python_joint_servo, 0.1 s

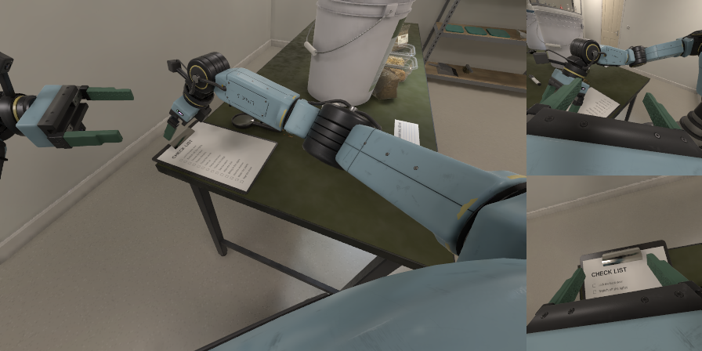R joints 68 8 -57 57 -120 63 -8, 658 7 83, 43 45 -78, 73 -69 0, 110. L joints 50 24 -23 75 -61 87 -69, 506 96 225, -16 -98 -10, -98 17 -10, 110. Torso joints 169. Camera 94 -28 439, 62 -24 -75, -36 -93 0
right.servo_j([1.194, 0.131, -0.988, 0.999, -2.098, 1.106, -0.135])
right.gripper.move(0.110)
left.servo_j([0.876, 0.415, -0.401, 1.316, -1.069, 1.517, -1.206])
left.gripper.move(0.110)
torso.move(0.169)

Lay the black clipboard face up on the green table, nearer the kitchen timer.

right.servo_j([1.207, 0.134, -0.986, 1.008, -2.093, 1.121, -0.127])
left.servo_j([0.890, 0.418, -0.401, 1.323, -1.065, 1.514, -1.187])
torso.move(0.148)
